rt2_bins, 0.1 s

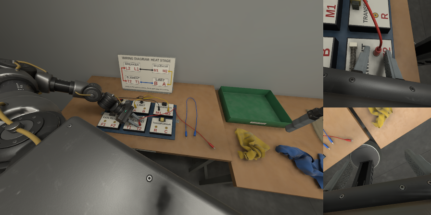R 436 -303 340, 0 0 -100, 0 -100 0, 110. L 336 316 63, 12 -70 -71, -98 -17 0, 31. Base. Head 28 53. Camera 117 36 641, 54 29 -79, 47 -88 0

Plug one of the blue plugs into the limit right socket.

0 128 128 128 128 128 128 0 129 132 132 128 128 129 184 128 128 128 128 128
